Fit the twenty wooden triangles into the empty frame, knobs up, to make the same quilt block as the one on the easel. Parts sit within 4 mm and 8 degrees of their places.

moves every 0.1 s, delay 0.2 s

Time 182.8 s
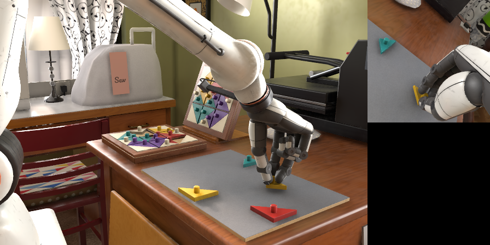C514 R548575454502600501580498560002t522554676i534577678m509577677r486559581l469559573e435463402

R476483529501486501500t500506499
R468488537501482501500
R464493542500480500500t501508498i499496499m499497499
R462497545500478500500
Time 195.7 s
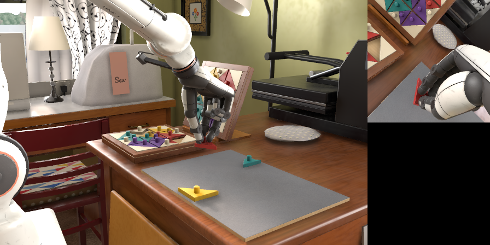C514 R510566499501600501573498568001t522555676i534576678m509579677r486560580l469560572e423462402

R487499531500512500500
R485500536501514499500
R483501539501515499500
R481502544500517500500
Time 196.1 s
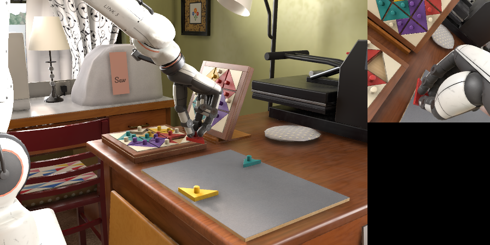C514 R505566511501600501583499556001t522555676i534576678m509579677r486560580l469560572e425462407

R480504548500519500500
R481506544500518499500
R485505535501514499500
R491503521501508500500
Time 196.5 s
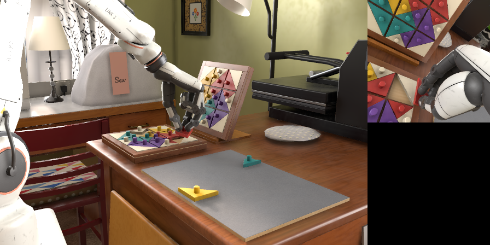C514 R496568533502600500596498529001t522555676i534576678m509579677r486560580l469560572e430468427

R496502509
R498501502501501501500
Rt500508498i499497499
Rt500506498m500497499
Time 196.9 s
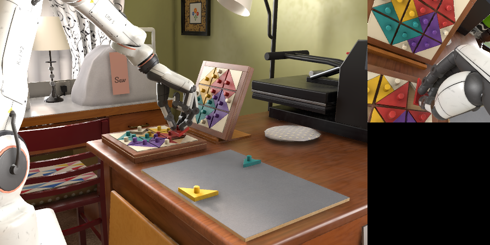C514 R493570539502600500598498521001t522555676i534576678m509579677r486560580l469560572e430471434

hold
hold
hold
hold
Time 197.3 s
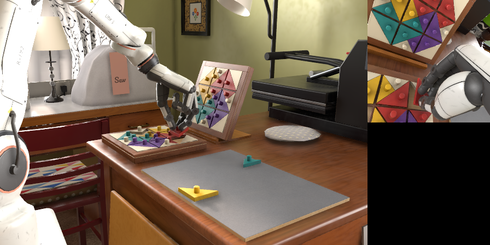C514 R493570539502600501598498521002t522555676i534576678m509579678r486560580l469560572e430471434

R501498498
hold
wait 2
R499500499500499500500
R499502499501496500500
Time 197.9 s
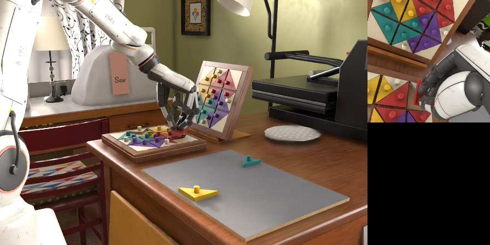C514 R494570539502600501598498521002t522555676i534576678m509579678r486560580l469560572e430470433

R498504500502494500500
R497504500502494500500
R497504500502494500500t501508498m499496498
R498504500502495500500t500507498
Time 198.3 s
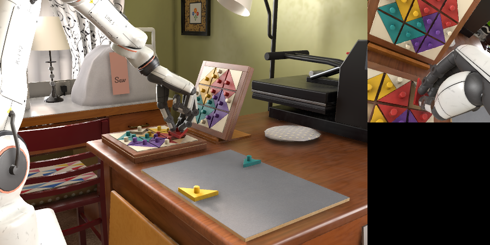C514 R493572539502600503596498528002t522555676i534576678m509579678r486560580l469560572e430470432

R499504499502497501500
R500504499t500506499m500497499
R500504498
R501503499501500500500
